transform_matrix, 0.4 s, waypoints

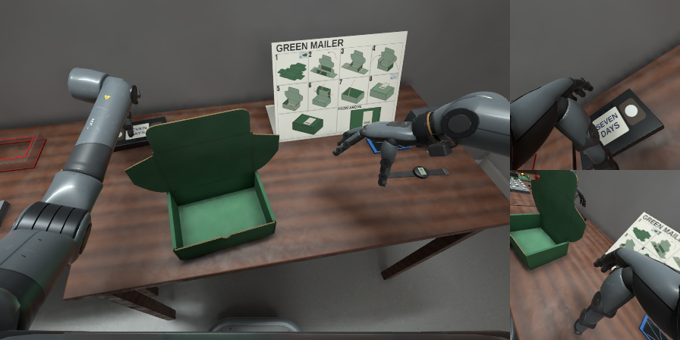R 470 -242 175, -17 20 -97, 76 65 0, 96, tips 17 -13 122, 29 106 123, 6 107 125, -18 107 121. L 722 393 84, 0 0 -100, -96 -26 0, 96, tips 17 27 115, 31 -120 115, 6 -121 116, -19 -121 112. Base. Head 0 54. Camera 122 0 638, 58 0 -81, 0 -100 0
right matrix: -0.624 0.764 -0.165 0.470 0.736 0.646 0.203 -0.242 0.261 0.005 -0.965 0.175; gripper: 0.096; thumb: 0.017 -0.013 0.122; index: 0.029 0.106 0.123; middle: 0.006 0.107 0.125; ring: -0.018 0.107 0.121
left matrix: 0.264 -0.965 -0.005 0.722 -0.965 -0.264 0.001 0.393 -0.002 0.004 -1.000 0.084; gripper: 0.096; thumb: 0.017 0.027 0.115; index: 0.031 -0.120 0.115; middle: 0.006 -0.121 0.116; ring: -0.019 -0.121 0.112
base: 0.000 0.000 0.000
head: 0.001 0.949

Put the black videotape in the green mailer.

right matrix: -0.623 0.765 -0.165 0.470 0.738 0.644 0.203 -0.243 0.261 0.005 -0.965 0.175; index: 0.029 0.106 0.124; ring: -0.018 0.107 0.122
left matrix: 0.264 -0.965 -0.004 0.723 -0.965 -0.264 0.001 0.393 -0.002 0.003 -1.000 0.016; thumb: 0.017 0.028 0.114; index: 0.031 -0.120 0.114; ring: -0.020 -0.121 0.112
head: -0.001 0.950
